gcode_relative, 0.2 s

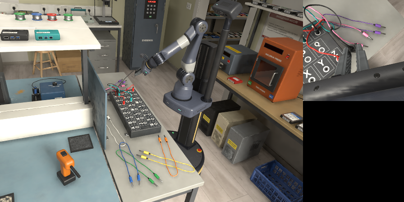R 322 -248 193, 21 -68 -70, -70 -61 37, 13. Base. Camera 1418 873 924, -65 -56 -52, -70 70 12

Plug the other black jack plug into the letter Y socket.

G91 G1 X9.2 Y14.8 Z-4.2 A3.4 B-6.0 C-3.8 S0.0
